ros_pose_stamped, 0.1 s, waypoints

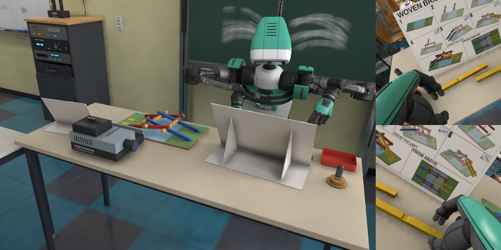R 550 -36 25, 1 18 -98, 100 -3 0, 27, tips 15 26 124, 24 68 125, 6 68 125, -10 40 66, -22 39 60. L 490 289 117, -1 -28 -96, -100 4 0, 28, tips 15 -25 124, 24 -68 125, 6 -68 125, -10 -40 66, -21 -39 60. Base. Camera 1936 310 715, -83 -37 -42, -42 91 2
right_pose: {position: {x: 0.5497, y: -0.0361, z: 0.0252}, orientation: {x: -0.716, y: -0.692, z: -0.066, w: 0.061}}
right_gripper: {position: 0.0274}
right_thumb: {thumb_x: 0.0149, thumb_y: 0.0257, thumb_z: 0.1240}
right_index: {index_x: 0.0235, index_y: 0.0682, index_z: 0.1250}
right_middle: {middle_x: 0.0063, middle_y: 0.0681, middle_z: 0.1252}
right_ring: {ring_x: -0.0098, ring_y: 0.0401, ring_z: 0.0663}
right_little: {little_x: -0.0216, little_y: 0.0389, little_z: 0.0597}
left_pose: {position: {x: 0.4897, y: 0.2894, z: 0.1167}, orientation: {x: 0.684, y: -0.715, z: 0.098, w: 0.103}}
left_gripper: {position: 0.0282}
left_thumb: {thumb_x: 0.0150, thumb_y: -0.0250, thumb_z: 0.1241}
left_index: {index_x: 0.0239, index_y: -0.0680, index_z: 0.1254}
left_middle: {middle_x: 0.0059, middle_y: -0.0683, middle_z: 0.1248}
left_ring: {ring_x: -0.0100, ring_y: -0.0404, ring_z: 0.0658}
left_little: {little_x: -0.0215, little_y: -0.0392, little_z: 0.0595}
base: {forward: 0.0000, left: 0.0000, turn_left: 0.000}

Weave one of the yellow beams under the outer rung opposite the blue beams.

right_pose: {position: {x: 0.5494, y: -0.0363, z: 0.0054}, orientation: {x: -0.716, y: -0.692, z: -0.067, w: 0.060}}
right_gripper: {position: 0.0276}
right_thumb: {thumb_x: 0.0151, thumb_y: 0.0255, thumb_z: 0.1241}
right_index: {index_x: 0.0232, index_y: 0.0682, index_z: 0.1252}
right_middle: {middle_x: 0.0063, middle_y: 0.0679, middle_z: 0.1249}
right_ring: {ring_x: -0.0098, ring_y: 0.0396, ring_z: 0.0659}
right_little: {little_x: -0.0212, little_y: 0.0386, little_z: 0.0592}
left_pose: {position: {x: 0.4896, y: 0.2895, z: 0.1167}, orientation: {x: 0.685, y: -0.714, z: 0.100, w: 0.104}}
left_gripper: {position: 0.0290}
left_thumb: {thumb_x: 0.0152, thumb_y: -0.0248, thumb_z: 0.1239}
left_index: {index_x: 0.0239, index_y: -0.0679, index_z: 0.1254}
left_middle: {middle_x: 0.0059, middle_y: -0.0682, middle_z: 0.1248}
left_ring: {ring_x: -0.0100, ring_y: -0.0399, ring_z: 0.0657}
left_little: {little_x: -0.0214, little_y: -0.0392, little_z: 0.0598}
base: {forward: 0.0000, left: 0.0002, turn_left: 0.000}
